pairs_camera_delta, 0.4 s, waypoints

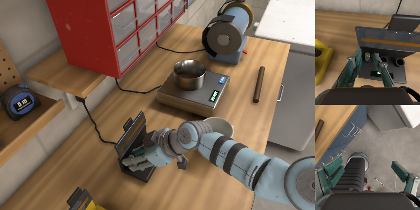R 724 -299 845, 5 72 69, 95 -25 19, 120. L -65 149 693, -64 36 68, 33 -67 67, 32. Camera 653, -5 -72 -70

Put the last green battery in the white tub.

R: position x=+0 y=+0 z=+0 | L: position x=-2 y=+1 z=+1 rotation rx=+0.0 ry=-0.2 rz=+0.1
